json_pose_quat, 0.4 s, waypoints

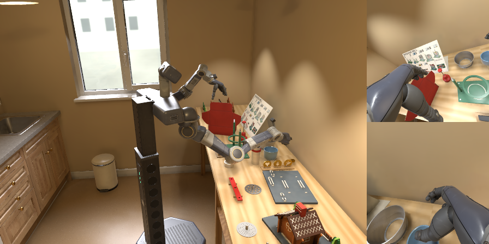R 755 -231 148, 29 69 -66, 93 -38 1, 77, tips 15 0 124, 24 90 125, 6 94 125, -10 40 66, -21 39 60. L 498 128 409, 7 -6 -100, -99 -11 -6, 96, tips 15 12 123, 21 -106 124, 4 -106 125, -13 -107 122, -28 -104 102. Base. Camera -493 -1438 942, 38 85 -37, 91 -42 -4
{"right": {"position": [0.755, -0.231, 0.148], "rotation": [0.224, -0.755, -0.511, -0.345], "gripper": 0.077, "thumb": [0.015, 0.000, 0.124], "index": [0.024, 0.090, 0.125], "middle": [0.006, 0.094, 0.125], "ring": [-0.010, 0.040, 0.066], "little": [-0.021, 0.039, 0.060]}, "left": {"position": [0.498, 0.128, 0.409], "rotation": [0.001, -0.743, 0.668, -0.045], "gripper": 0.096, "thumb": [0.015, 0.012, 0.123], "index": [0.021, -0.106, 0.124], "middle": [0.004, -0.106, 0.125], "ring": [-0.013, -0.107, 0.122], "little": [-0.028, -0.104, 0.102]}, "base": [0.000, 0.000, 0.000]}

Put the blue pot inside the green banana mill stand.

{"right": {"position": [0.755, -0.231, 0.113], "rotation": [0.223, -0.755, -0.510, -0.345], "gripper": 0.041, "thumb": [0.015, 0.020, 0.124], "index": [0.024, 0.070, 0.125], "middle": [0.006, 0.074, 0.125]}}
